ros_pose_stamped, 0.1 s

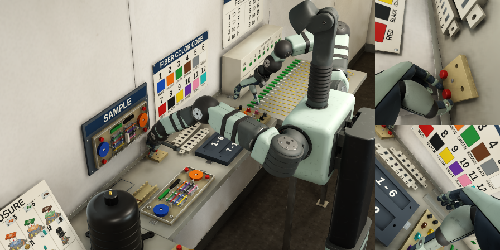R 429 -291 178, 0 1 -100, 100 0 0, 81, tips 13 -10 103, 18 89 104, 3 90 105, -11 90 102. L 684 35 26, 35 14 -93, -50 86 -6, 13, tips 13 -21 104, 13 -57 106, 6 -36 62, -8 -34 56. Base. Camera -364 1410 1194, 46 -72 -52, -85 -52 -2
right_pose: {position: {x: 0.4288, y: -0.2907, z: 0.1775}, orientation: {x: -0.707, y: -0.708, z: -0.002, w: 0.002}}
right_gripper: {position: 0.0806}
right_thumb: {thumb_x: 0.0125, thumb_y: -0.0103, thumb_z: 0.1033}
right_index: {index_x: 0.0178, index_y: 0.0890, index_z: 0.1043}
right_middle: {middle_x: 0.0033, middle_y: 0.0896, middle_z: 0.1053}
right_ring: {ring_x: -0.0106, ring_y: 0.0899, ring_z: 0.1022}
left_pose: {position: {x: 0.6839, y: 0.0350, z: 0.0263}, orientation: {x: -0.259, y: 0.947, z: 0.023, w: 0.190}}
left_gripper: {position: 0.0128}
left_thumb: {thumb_x: 0.0125, thumb_y: -0.0212, thumb_z: 0.1044}
left_index: {index_x: 0.0129, index_y: -0.0572, index_z: 0.1057}
left_middle: {middle_x: 0.0055, middle_y: -0.0361, middle_z: 0.0624}
left_ring: {ring_x: -0.0085, ring_y: -0.0339, ring_z: 0.0556}
base: {forward: 0.0000, left: 0.0000, turn_left: 0.000}

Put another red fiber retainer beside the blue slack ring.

right_pose: {position: {x: 0.4286, y: -0.2908, z: 0.1776}, orientation: {x: -0.707, y: -0.708, z: -0.002, w: 0.002}}
left_pose: {position: {x: 0.6838, y: 0.0350, z: 0.0235}, orientation: {x: -0.259, y: 0.947, z: 0.023, w: 0.190}}
left_thumb: {thumb_x: 0.0126, thumb_y: -0.0213, thumb_z: 0.1045}
left_index: {index_x: 0.0129, index_y: -0.0569, index_z: 0.1056}
left_middle: {middle_x: 0.0055, middle_y: -0.0361, middle_z: 0.0626}
left_ring: {ring_x: -0.0084, ring_y: -0.0339, ring_z: 0.0557}
